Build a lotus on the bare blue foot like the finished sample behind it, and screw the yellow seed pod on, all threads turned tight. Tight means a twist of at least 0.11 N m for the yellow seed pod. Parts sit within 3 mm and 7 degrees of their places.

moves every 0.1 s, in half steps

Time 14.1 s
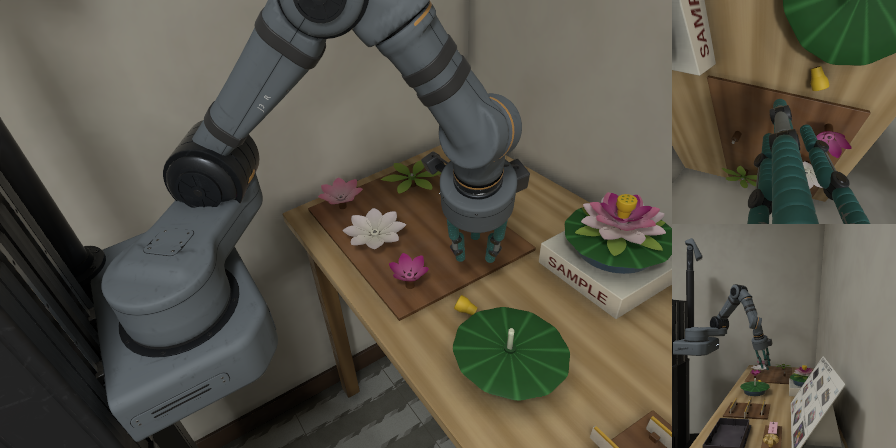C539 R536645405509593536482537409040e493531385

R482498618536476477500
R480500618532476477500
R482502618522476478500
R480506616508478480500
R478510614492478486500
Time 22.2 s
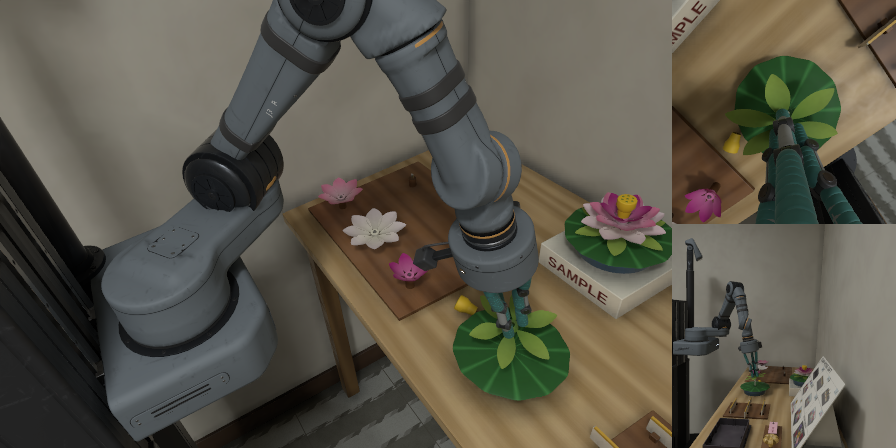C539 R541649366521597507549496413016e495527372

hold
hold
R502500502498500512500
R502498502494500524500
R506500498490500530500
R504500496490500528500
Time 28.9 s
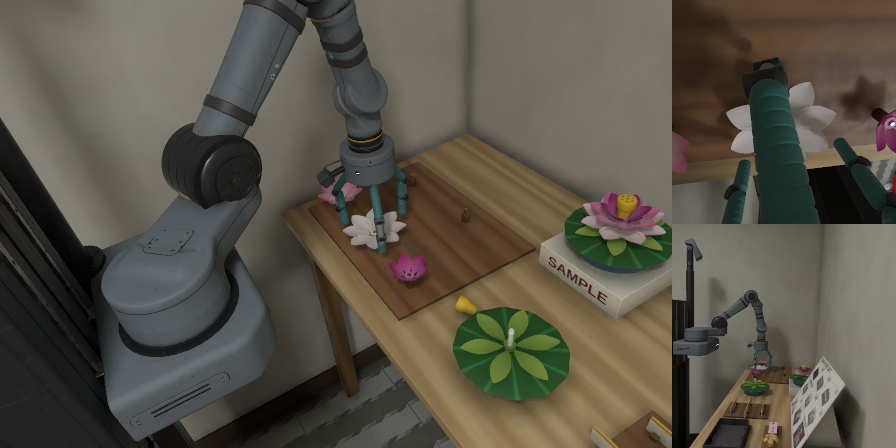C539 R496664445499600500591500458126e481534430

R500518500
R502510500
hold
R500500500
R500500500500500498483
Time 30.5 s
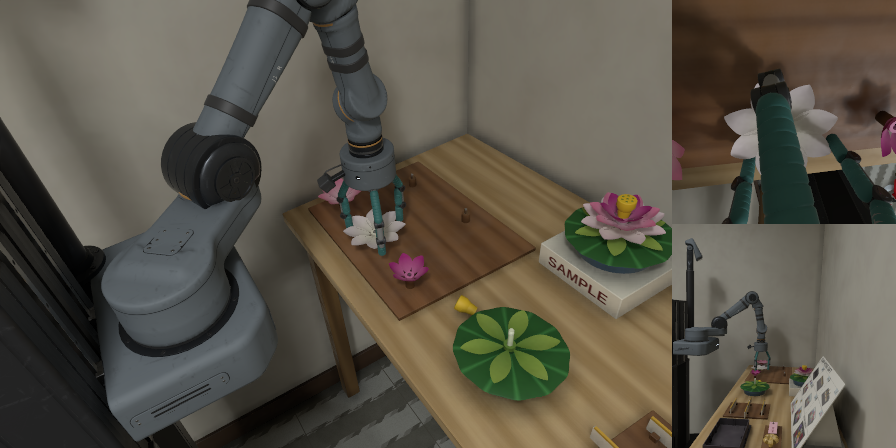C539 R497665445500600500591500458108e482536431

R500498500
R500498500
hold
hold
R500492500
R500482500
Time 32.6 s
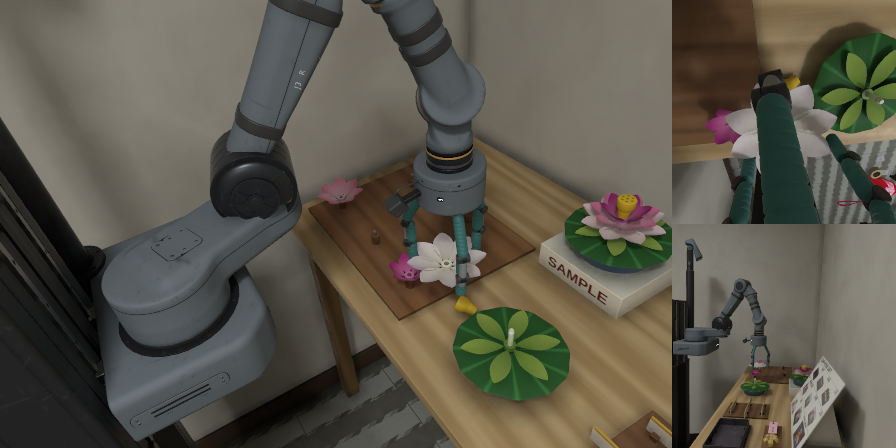C539 R527646393500600500591500458107e496521389

R558498405
R557498407
R553500411
R543508425
R533516445
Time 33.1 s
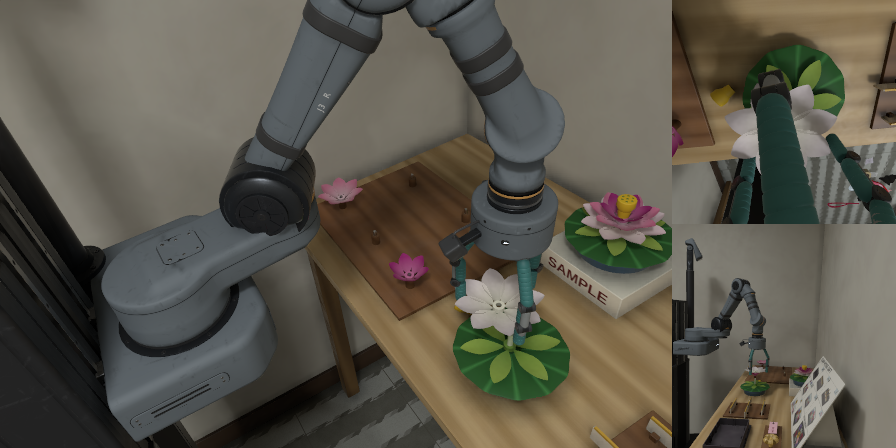C539 R540646371499600501591501458107e507524372

R518520470
R508522490
R502514498
R500504500
hold
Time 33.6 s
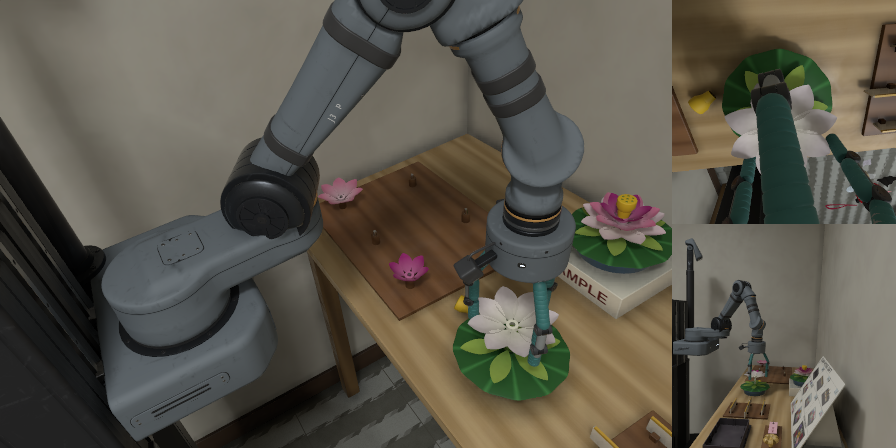C539 R543650365500600500591500458107e511526369

hold
hold
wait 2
R500504502
R502506502
R502506502
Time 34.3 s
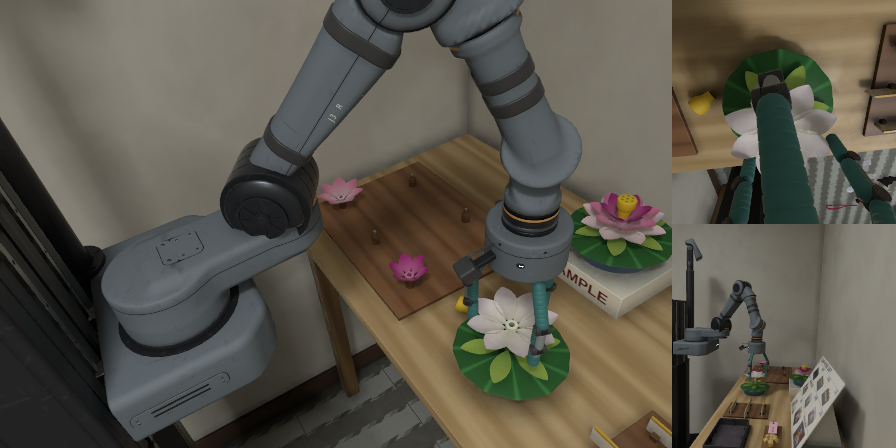C539 R543651365500600500591500458107e512527369

hold
hold
hold
R500502498
R500506498
R500510500
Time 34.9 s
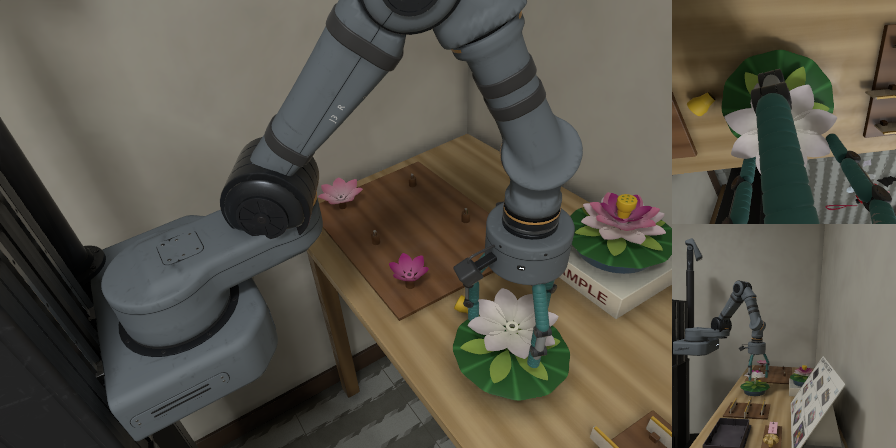C539 R543652365500600500591500458107e512527369

R502510500
R500506500
hold
hold
hold
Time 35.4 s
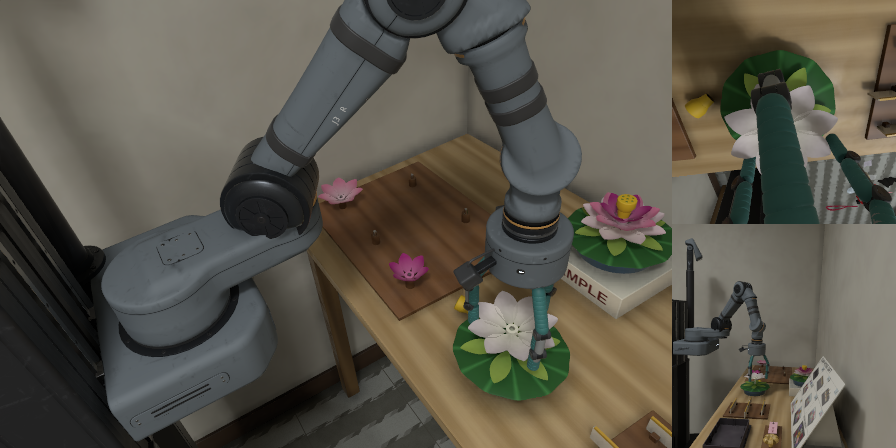C539 R544653365500600500591500458107e513528369

R500510500
R500522500
R502528500
R504528498
R504522498
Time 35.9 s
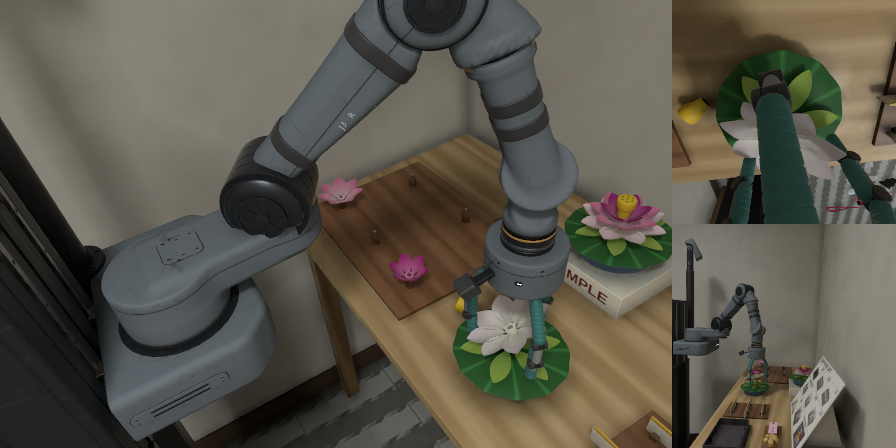C539 R543659365499600500591501458107e517532369

R504514498
R502506500
R502502500498500498515
hold
R500500500500500500500
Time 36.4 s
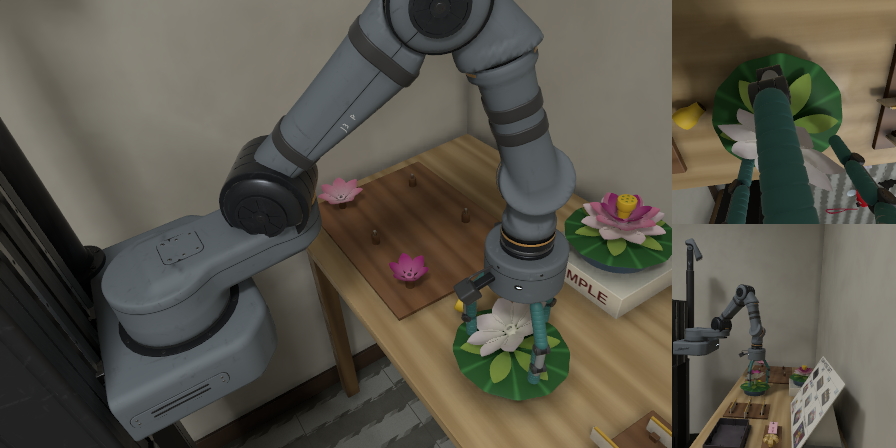C539 R544660365501600499591499458118e518533369

hold
hold
hold
R500500504500494500506
R502500508500486500500
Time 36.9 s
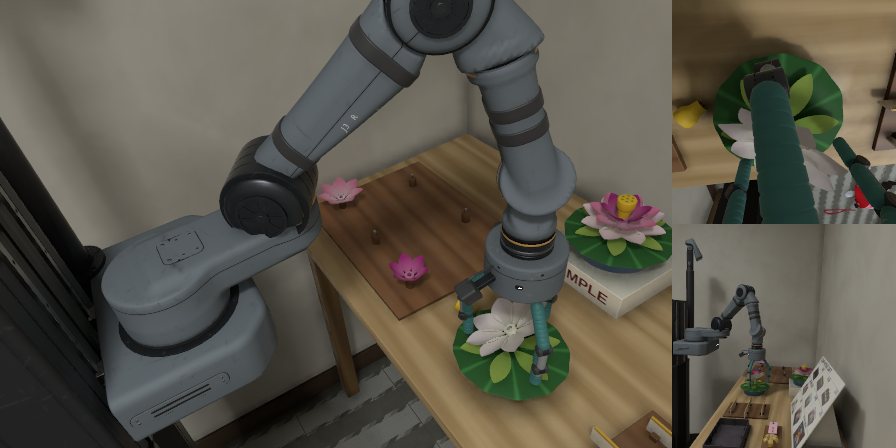C539 R544660366500600500592499461126e518533369

R504500510500484500500
R504500510500486500500
R502500506500490500500
hold
hold
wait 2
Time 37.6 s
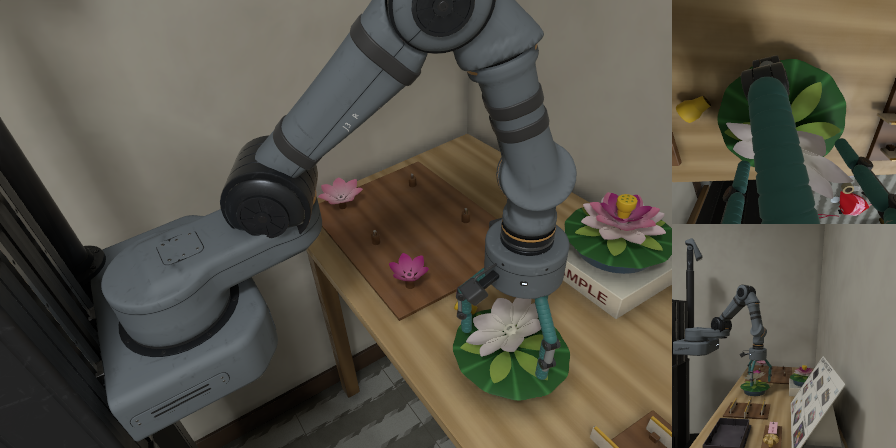C539 R544660367500600500595499470128e518533370

R498500492500514500500
R494500484500528500500
R490500480500532500500
R490500482500530500500
R494500490500520500500
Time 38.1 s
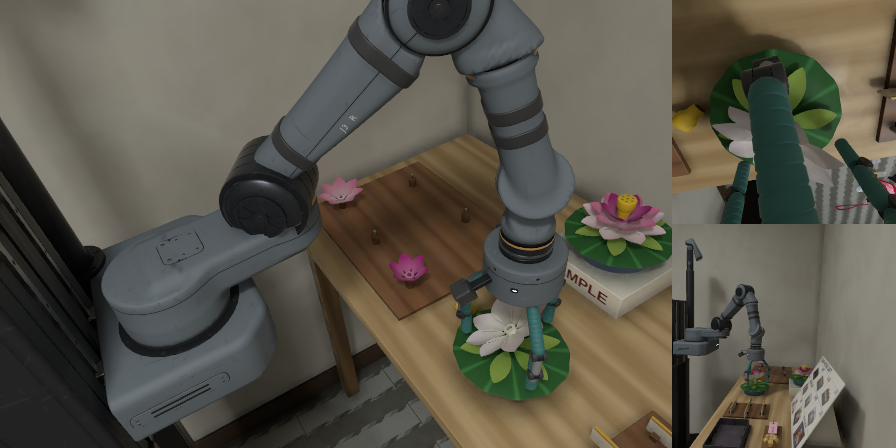C539 R543660364500600500587500450128e518533368

hold
hold
R500486500
R500470500
R500452500
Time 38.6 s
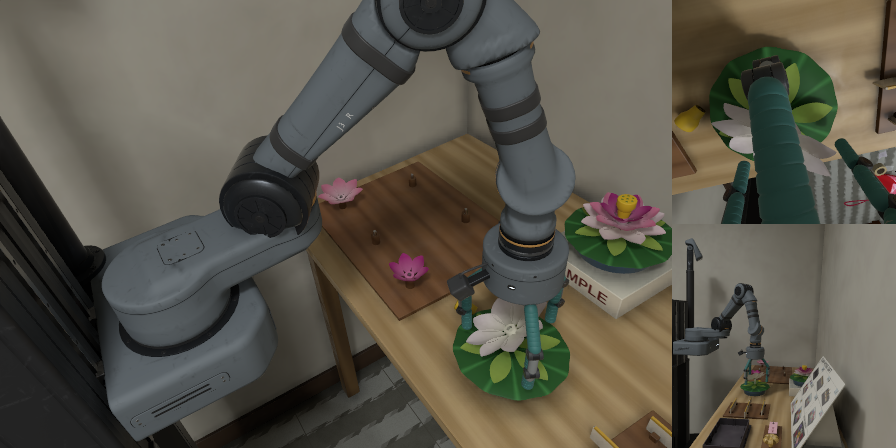C539 R543657363501600500585499447128e515530368

R500440502500500502500
R500436506
R500440510500500502460
R498452514500500502460
R498468512500500502460
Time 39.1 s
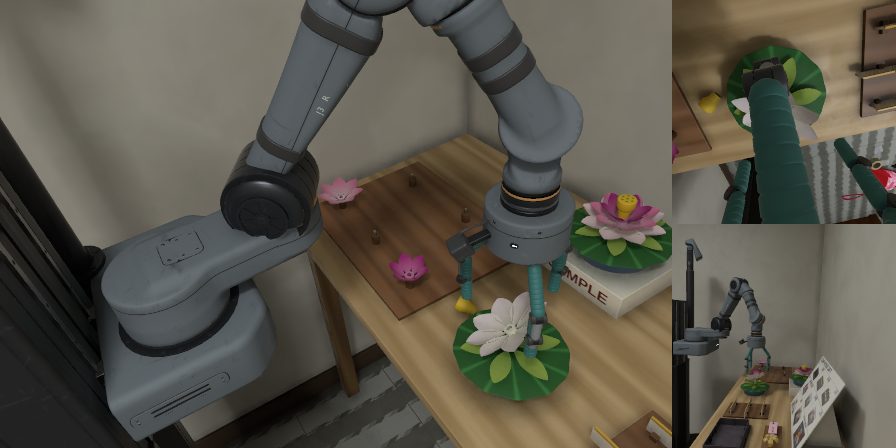C539 R542642365500600500585500447124e505522370

R500484508500500500460
R502498504500500500460
R500518500500500500460
R500534500500498500460
R500534500500500500466e520518504
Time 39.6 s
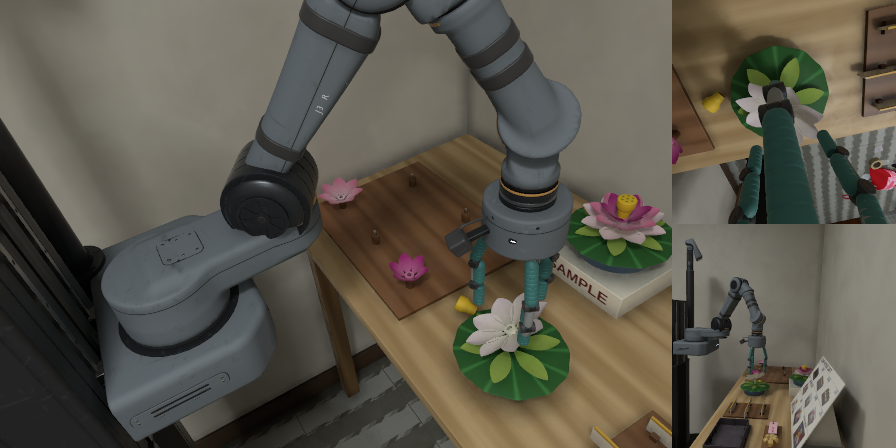C539 R543643366500600499585500447081e506523371

R498526500e514516504
R498518500500500500500
R500516500
R502516500
R500516500
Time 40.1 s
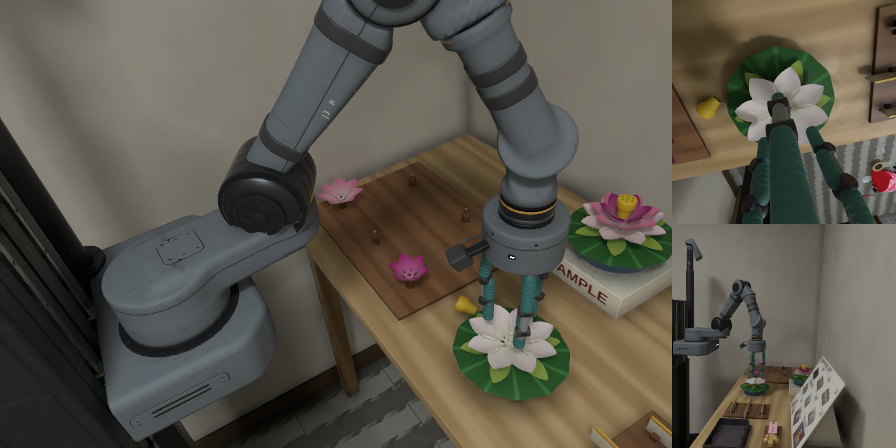C539 R542649366499600500585500447056e510526371

R500516500
R500514500
R500510500
hold
hold
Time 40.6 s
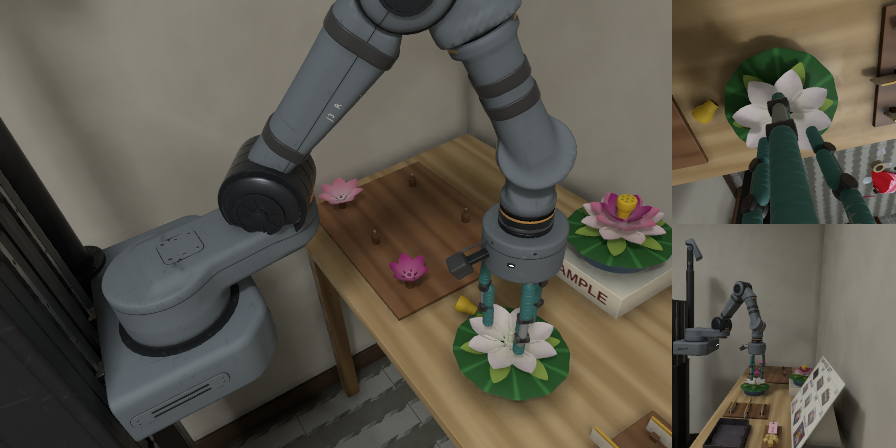C539 R542652366500600500585500447056e512528371

hold
R496480506
R490462516502500500540
R473466546506500500540
R459480573510498500540
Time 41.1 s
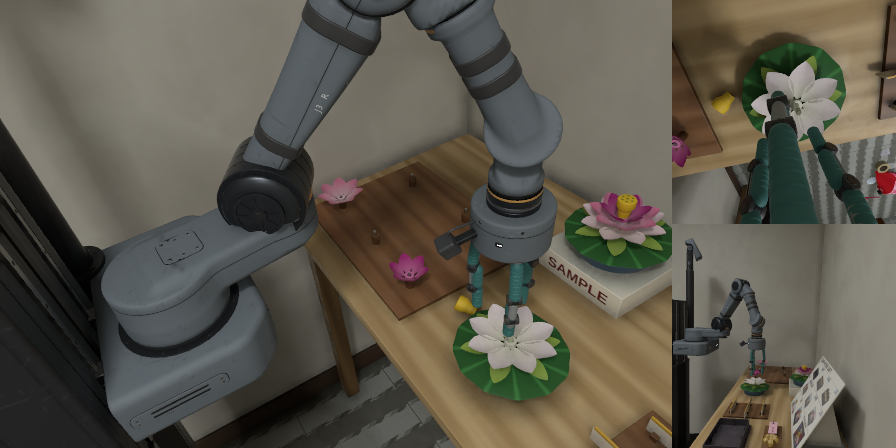C539 R538646373500600503585501447063e506524373

R451492591514498500540
R446498595516498500540
R446500595518498500539
R446500597518496500500
R446500599518496500500
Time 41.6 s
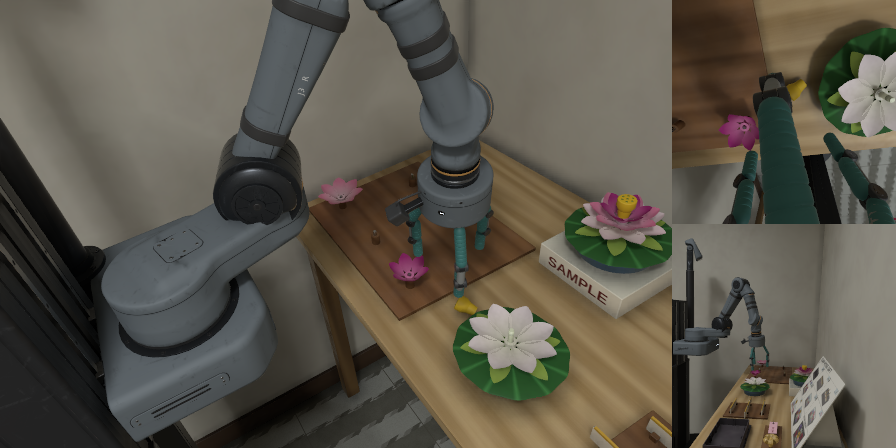C539 R525645398500599516586508450107e497520383

R446500599518498502500e467500545
R446500597518498500500e459504549
R446502597516496500500e453510553
R444504597512496500500e449514557
R446506597e453508559
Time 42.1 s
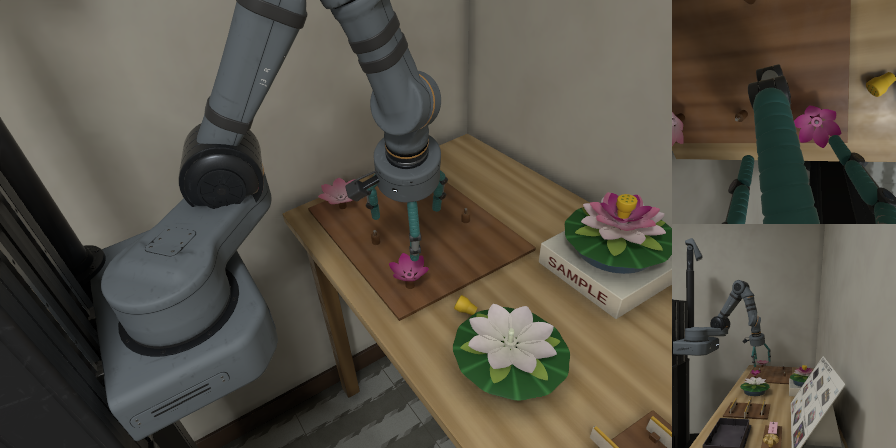C539 R510646425500596529588514454115e486522397

R447508593498498498500e459504565
R447510591494496498500
R445512591490496500500
R443514591486496500500
R449514591484496500500
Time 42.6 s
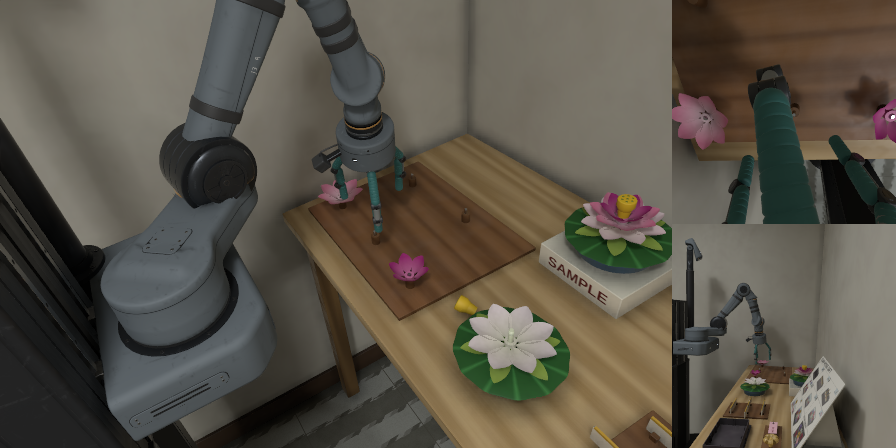C539 R497649447500598521589510455115e476524417

R449516589484498500500
R449516589484500500500
R447516589486498498500
R449518587486498498500
R455520579486498500500
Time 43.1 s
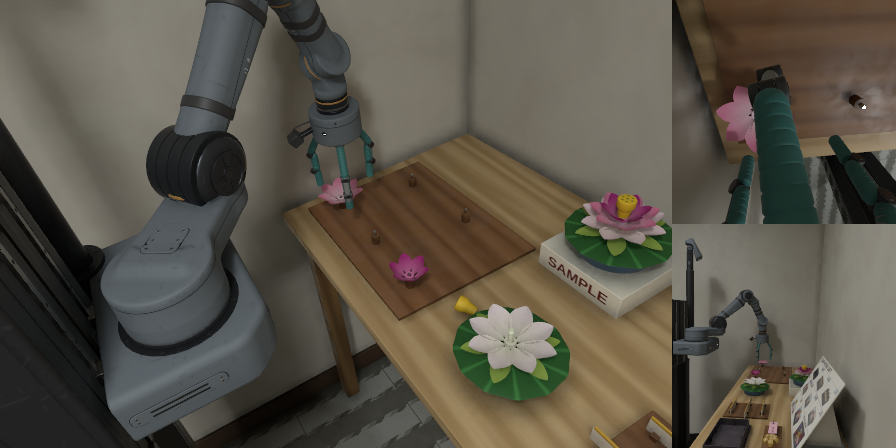C539 R482654474500600504590502457115e465532438

R465516561490500500500
R475512544494500500500
R488506522
R496502506
hold
